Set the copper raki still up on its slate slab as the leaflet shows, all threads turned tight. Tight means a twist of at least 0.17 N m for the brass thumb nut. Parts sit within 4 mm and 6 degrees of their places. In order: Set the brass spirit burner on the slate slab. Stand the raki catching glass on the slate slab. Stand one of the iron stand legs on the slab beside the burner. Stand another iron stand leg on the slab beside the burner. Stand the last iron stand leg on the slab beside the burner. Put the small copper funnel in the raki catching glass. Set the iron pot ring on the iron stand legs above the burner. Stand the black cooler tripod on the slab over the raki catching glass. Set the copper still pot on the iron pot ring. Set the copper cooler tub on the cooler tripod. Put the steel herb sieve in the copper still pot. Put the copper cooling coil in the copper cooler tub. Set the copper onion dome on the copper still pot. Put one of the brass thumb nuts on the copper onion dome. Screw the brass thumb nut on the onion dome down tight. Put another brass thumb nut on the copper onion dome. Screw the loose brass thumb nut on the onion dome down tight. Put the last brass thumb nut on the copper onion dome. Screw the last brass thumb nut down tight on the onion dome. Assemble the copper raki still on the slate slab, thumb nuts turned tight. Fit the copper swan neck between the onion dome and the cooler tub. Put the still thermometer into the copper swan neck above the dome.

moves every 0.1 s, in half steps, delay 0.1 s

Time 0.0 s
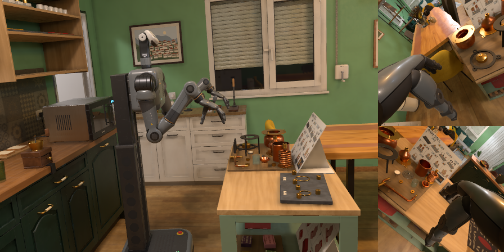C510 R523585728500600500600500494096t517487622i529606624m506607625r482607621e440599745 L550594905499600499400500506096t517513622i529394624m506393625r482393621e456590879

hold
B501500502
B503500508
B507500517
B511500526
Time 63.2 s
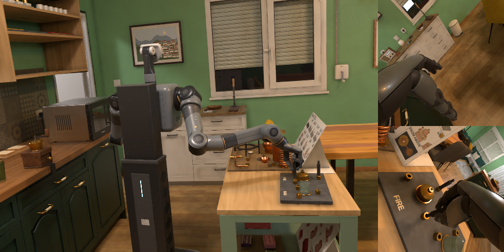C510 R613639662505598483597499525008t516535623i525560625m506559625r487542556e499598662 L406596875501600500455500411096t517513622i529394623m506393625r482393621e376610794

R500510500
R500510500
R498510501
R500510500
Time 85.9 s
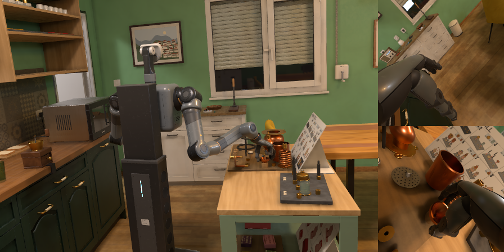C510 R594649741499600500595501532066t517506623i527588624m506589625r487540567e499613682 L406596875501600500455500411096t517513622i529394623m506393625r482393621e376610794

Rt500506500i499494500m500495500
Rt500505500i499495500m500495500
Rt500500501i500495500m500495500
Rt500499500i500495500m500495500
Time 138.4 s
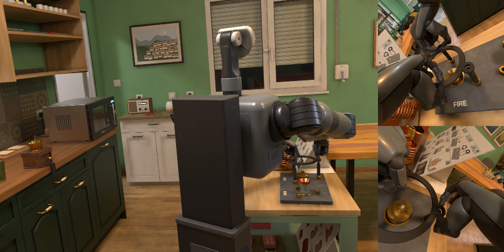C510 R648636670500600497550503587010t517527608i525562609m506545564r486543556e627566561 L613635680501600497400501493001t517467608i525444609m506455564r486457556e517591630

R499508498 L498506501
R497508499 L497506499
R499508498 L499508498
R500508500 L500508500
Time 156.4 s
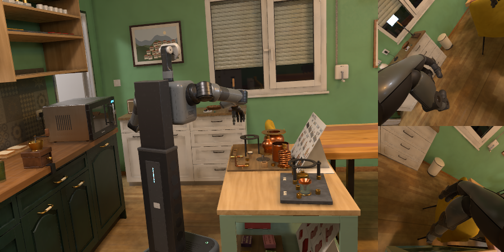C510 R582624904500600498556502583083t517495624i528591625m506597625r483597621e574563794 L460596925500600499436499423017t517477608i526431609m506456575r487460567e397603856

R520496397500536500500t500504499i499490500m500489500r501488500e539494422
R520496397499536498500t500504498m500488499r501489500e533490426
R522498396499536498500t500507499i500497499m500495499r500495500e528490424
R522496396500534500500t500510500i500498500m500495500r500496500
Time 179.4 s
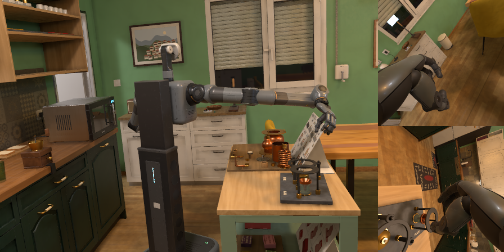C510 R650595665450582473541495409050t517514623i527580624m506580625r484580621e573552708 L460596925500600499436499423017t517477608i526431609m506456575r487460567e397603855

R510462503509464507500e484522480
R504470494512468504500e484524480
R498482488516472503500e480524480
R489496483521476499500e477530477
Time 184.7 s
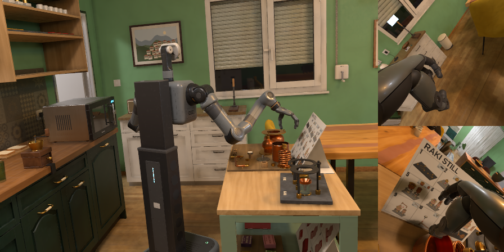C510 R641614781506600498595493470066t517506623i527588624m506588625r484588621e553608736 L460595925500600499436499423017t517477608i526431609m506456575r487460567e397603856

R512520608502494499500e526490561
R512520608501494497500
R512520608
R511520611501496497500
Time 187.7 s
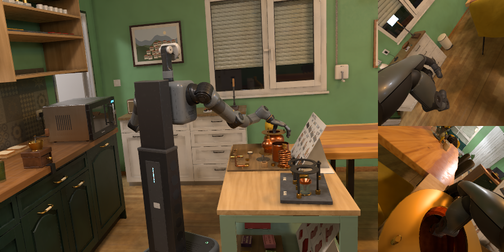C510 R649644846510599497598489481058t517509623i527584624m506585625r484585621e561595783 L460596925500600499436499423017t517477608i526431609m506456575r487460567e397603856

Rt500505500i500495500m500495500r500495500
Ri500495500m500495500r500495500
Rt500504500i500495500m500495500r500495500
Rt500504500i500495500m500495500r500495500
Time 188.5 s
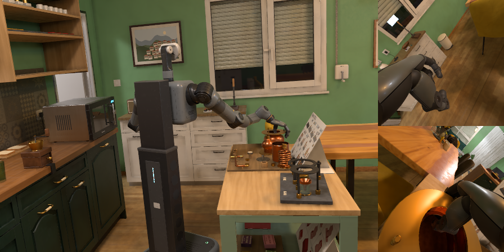C510 R649644846510599497598489481038t517519623i526573624m506573625r485573621e561595783 L460596925500600499436499423017t517477608i526431609m506456575r487460567e397603856

Rt500504500i500496500m500495500r500495500
Rt500504500i500496500m500495500r500494500
Rt500504500i500499500m500495500r500494500
Rt500504500i500502500m500495500r501494500
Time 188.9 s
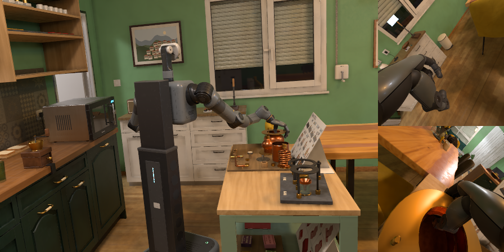C510 R649644846510599497598489481028t517523623i525568624m506567625r486567621e561595783 L460596925500600499436499423017t517477608i526431609m506456575r487460566e397603856

Rt500504500i500502500m500495500r501494500
Rt500504500m500499500r501494500
Rt500504500r501494500
Rt500504500r501494500
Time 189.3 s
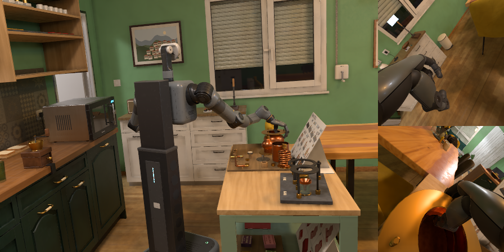C510 R649644846510599497598489481023t517527623i526570624m506564625r486559621e561595783 L460595925500600499436499423017t517477608i526431609m506456575r487460567e397603856

Rt500504499i500498500m500497499r500502500
Rt501515496i499492499m500493498
Rt502524491i499486496m500491496
Rt503527489i499486495m500490495
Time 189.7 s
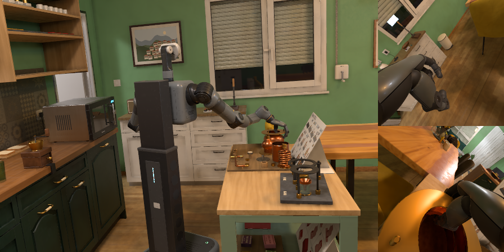C510 R649645846510599497598489481017t517531623i525566624m506563625r486560621e561596783 L460596925500600499436499423017t517477608i526431609m506456575r487460566e397603856

Rt504529488i499487496m500488495
Rt505531486i499489497m500487495r500500499
Rt506534483i499487496m500486494r500499499
Rt505529487i499491497m500488495r500498499
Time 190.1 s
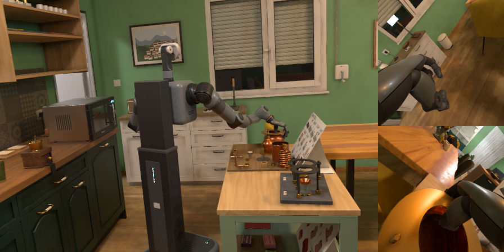C510 R649645846511599497597489481012t516533622i525562622m506562624r486560621e561596782 L460596925500600499436499423017t517477608i526431609m506456575r487460567e397603856

Rt504523491i500494499m500489496r500497499
hold
Rr500499500
hold
R499494498
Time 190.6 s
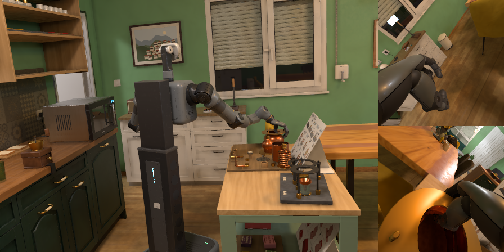C510 R649645846511599497597489481013t517533622i525563622m506562624r486558620e561596783 L460596925500600499436499423017t517477608i526431609m506456575r487460567e397603856

Rr500502500
Rt504526489i499491498
Rt503525490i499492498
Rt503526489i499491498r500498499
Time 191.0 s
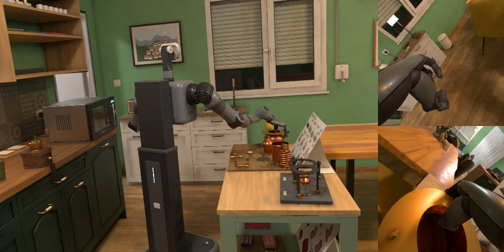C510 R649645845510599497597489480013t517533622i525563623m506562624r486559620e561596782 L460596925500600499436499423017t517477608i526431609m506456575r487460566e397603856

Rt504531485i499488496m500487494r500497499
R498496501t505535483i499486496m500485494r500496499
hold
Rm500485493r500499500
Rt505531486i499489497m500486494r500503501
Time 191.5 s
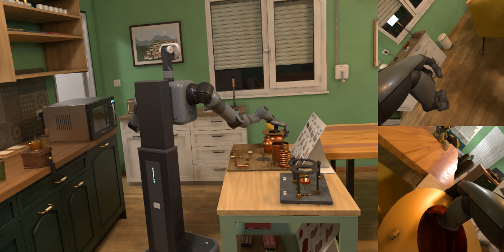C510 R649645846511599497597489481013t517533622i525562622m506562624r487556619e561596783 L460596925500600499436499423017t517477608i526431609m506456575r487460567e397603856

Rt505534483i499487496m500485493
hold
R497484499t505531485i499490497m500487494r500499500
R497468499t505534483i499488497m500485494r500497499
R500454500m500485493r500498499
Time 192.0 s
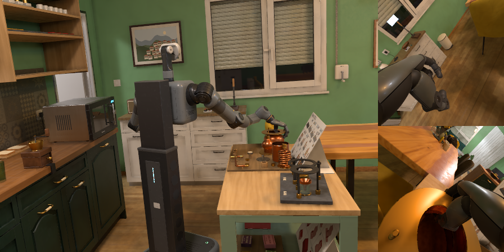C510 R649644846511599497597489481013t517533622i525562622m506563624r486558620e561596782 L460596925500600499436499423017t517477608i526431609m506456575r487460567e397603856

R500448500m500484493r500501500e513490495
R497452499t506535483i499487496
R497470499r500500501
Rr500498500
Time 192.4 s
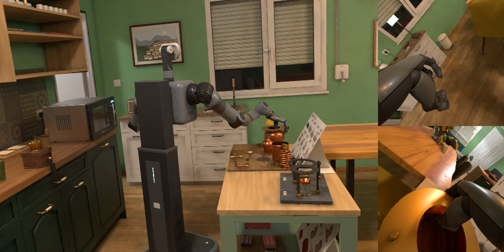C510 R649636846512599497597488481013t516533622i525562622m506563624r486558619e562595781 L460596925500600499436499423017t517477608i526431609m506456575r487460567e397603856

hold
R498492501501500504500r500503501
R497490499502500506500
hold
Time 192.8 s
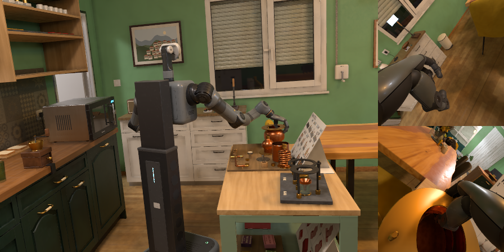C510 R649636846511599497597488481013t517533622i525562622m506563624r487557620e563595781 L460596925500600499436499423017t517477608i526431609m506456575r487460567e397603856

hold
R497492499m500484492r500499499
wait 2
R496492499i499488497r500497499
hold
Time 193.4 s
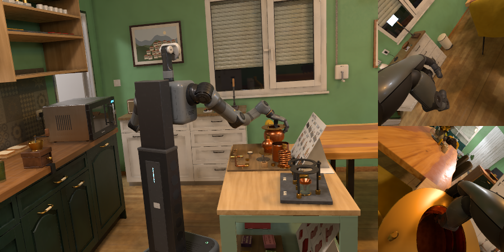C510 R649636846510599497598489481013t517533622i525562622m506563624r486559620e563595781 L460596925500600499436499423017t517477608i526431609m506456575r487460567e397603856

R496492499
Rr500501500
hold
R497490499
R497474497r500499500
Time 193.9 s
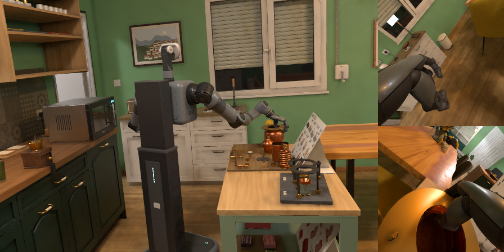C510 R649636846510599497598489481014t517533622i525563622m506563624r486557619e562595781 L460596925500600499436499423017t517477608i526431609m506456575r487460567e397603856

R498452494
R499422485501500504500
R497402474m500483492r500501501
R496396455499502504500
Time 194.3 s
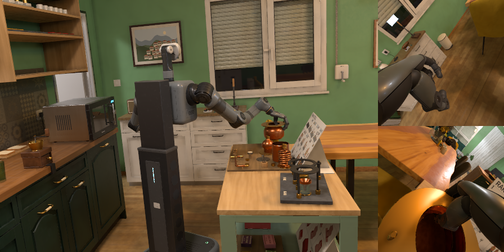C510 R649628845510599497598490481014t517533622i525563623m506563624r487556619e564595780 L460596925500600499436499423017t517477608i526431609m506456575r487460567e397603856

R495404434r500503501
R495422417
R494440402502500506500
R495456393r500499500e503520427
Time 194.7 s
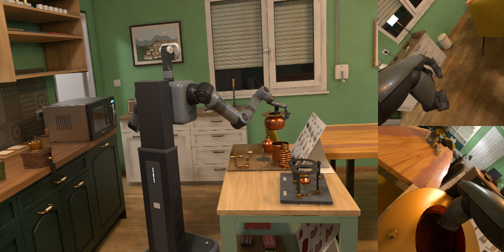C510 R648609832510599497597490480014t517533622i525563623m506563624r486559620e566596772 L460596925500600499436499423017t517477608i526431609m506456575r487460567e397603856

R495468389499500504500e499520422
R495482387e489520423
R494490389r500501500e481520426
R494494389
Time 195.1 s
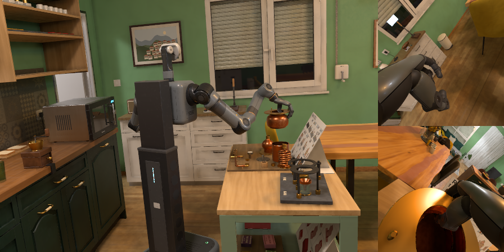C510 R647603809509600498598491480014t517533622i525563623m506563624r486558620e565600756 L460595925500600499436499423017t517477608i526431609m506456575r487460567e397603856

R494496389
R493496388r500499500
R493496388
R494496389e470508434
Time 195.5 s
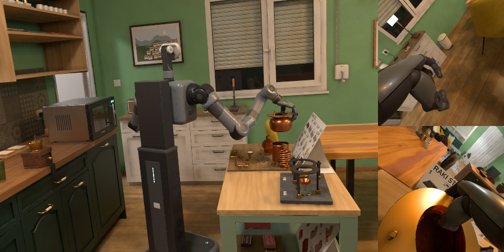C510 R646604785508600498598491480014t517533622i525563623m506563624r486559620e559604741 L460596925500600499436499423017t517477608i526431609m506456575r487460567e397603855

R494496389i499488497r500501500e468506437
R494496389499502504500e467506444
R494496389e466502448
R492496392r500499500e468500452
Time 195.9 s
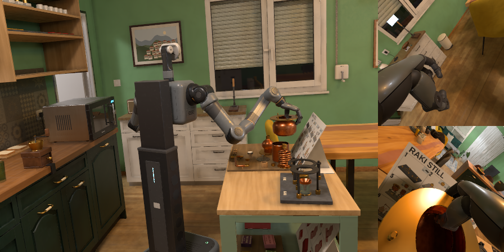C510 R645605764508600498598491480014t517533622i525563623m506563624r486559620e552606727 L460596925500600499436499423017t517477608i526431609m506456575r487460567e397603855

R492496392499500504500e466500455
R492496390e470498458
R494496389r500501500e470496460
R494496391499502504500e474492463
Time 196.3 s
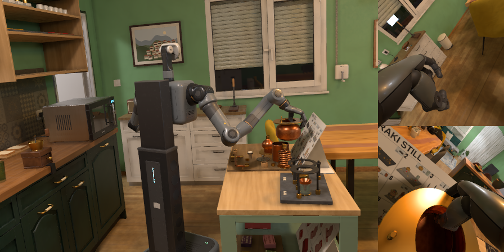C510 R644606741508600498598492480014t517533622i525563623m506563624r486558620e544606718 L460595925500600499436499423017t517477608i526431609m506456575r487460567e397603855

R494496391e477490466
R494496391r500499500e479490467
R492496392e482488468
R492494390e484484468
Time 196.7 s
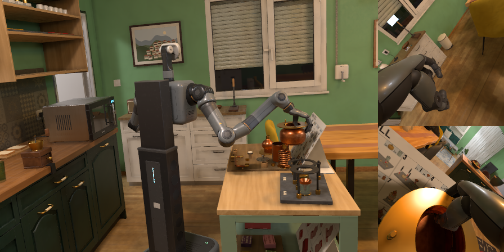C510 R643606714507600498598492479014t517533622i525563623m506563624r486559620e538604710 L460595925500600499436499423017t517477608i526431609m506456575r487460567e397603855

R494494391r500501500e488482468
R494496391499500504500e493480470
R493500394e494478472
R493510400m500482491r500499500e494480477
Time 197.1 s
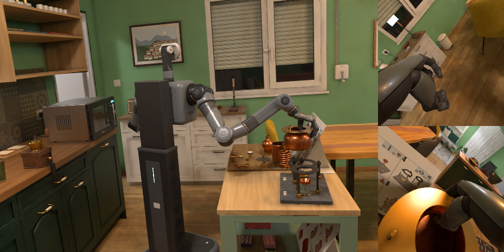C510 R642607690507600498598493479014t517533622i525563623m506563624r486559620e535601704 L460595925500600499436499423017t517477608i526431609m506456575r487460567e397603856

R494526413e493484481
R496538448
R497540486r500501500
R498526505
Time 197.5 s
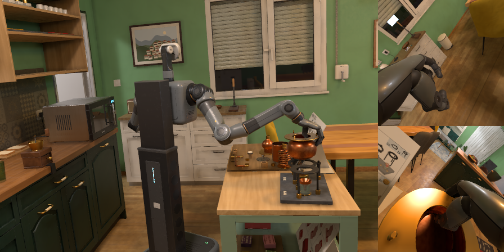C510 R641612672506600498598493479014t517533622i525563623m506563624r486558620e534598700 L460595924500600499436499423017t517477608i526431609m506456575r487460567e397603856

hold
Ri499489497r500499500
hold
hold
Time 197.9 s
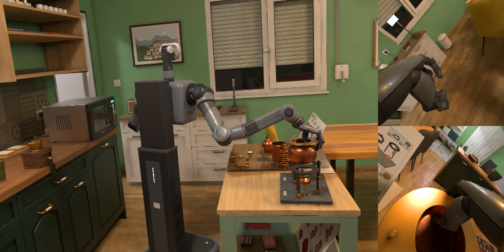C510 R641618672507600497598493479014t517533622i525563623m506563624r486559621e533600702 L460595925500600499436499423017t517477608i526431609m506456575r487460567e397603856

Rr500501500
R499492503501500504500
hold
R496490501r500499500
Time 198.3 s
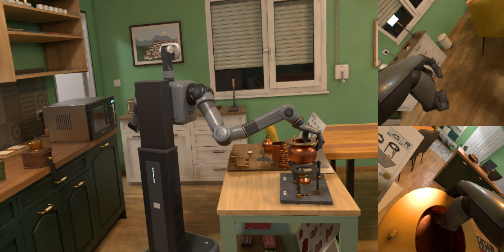C510 R641618672506600498598493479014t517533622i525563623m506563624r486559620e533600702 L460595925500600499436499423017t517477608i526431609m506456575r487460567e397603856

hold
hold
R498492501r500501500
R499494503
R499496503
